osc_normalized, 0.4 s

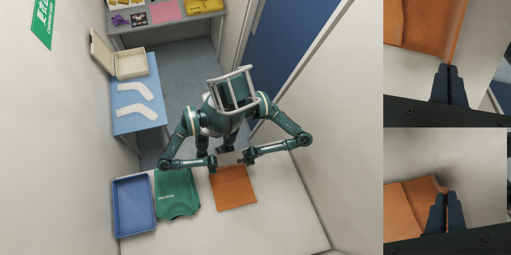R 289 -135 94, 5 -1 -100, -100 1 -5, 5. L 290 130 97, 4 -1 -100, -100 1 -4, 2. Base. Camera 533 -288 1505, -39 6 -92, 22 97 -3

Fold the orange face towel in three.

[0.244, 0.001, 0.215, 0.004, 0.062, 0.001, 0.87, 0.244, -0.002, 0.217, 0.002, 0.066, 0.000, 1.00, 0.000, 0.000, 0.000]
